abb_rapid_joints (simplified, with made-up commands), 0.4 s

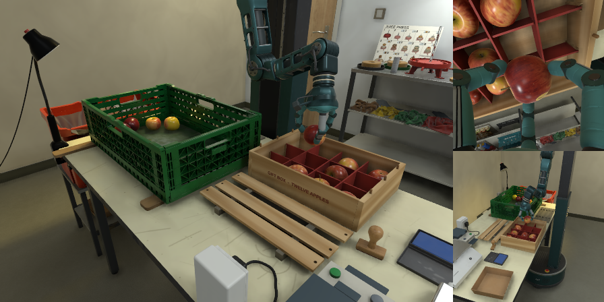R joints -85 9 107 -17 -93 -145, 124 352 168, -15 -15 -98, -68 -70 21, 63, tips 0 -41 152, 33 19 152, -35 20 152. Torso joints 765. Base. Camera 893 797 532, -59 -67 -45, -75 67 0
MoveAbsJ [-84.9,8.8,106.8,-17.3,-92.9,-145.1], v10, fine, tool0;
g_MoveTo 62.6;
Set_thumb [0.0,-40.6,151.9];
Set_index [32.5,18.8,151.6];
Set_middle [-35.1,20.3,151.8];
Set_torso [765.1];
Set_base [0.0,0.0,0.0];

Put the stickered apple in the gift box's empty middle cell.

MoveAbsJ [-85.0,6.7,97.0,-17.4,-81.7,-141.5], v150, fine, tool0;
g_MoveTo 48.0;
Set_thumb [0.0,-25.7,148.3];
Set_index [16.5,5.8,145.7];
Set_middle [-17.1,7.3,145.8];
Set_base [-0.1,0.0,0.0];
